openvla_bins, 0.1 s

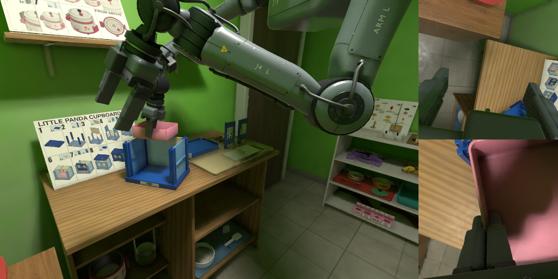R -245 -23 880, -25 89 38, 28 -31 91, 7. L -195 -59 434, -52 81 28, -62 -58 52, 94. Base. Camera 500, 2 -94 -33

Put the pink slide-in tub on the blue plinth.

129 131 129 128 127 129 0 128 128 128 128 128 128 255 128 128 128
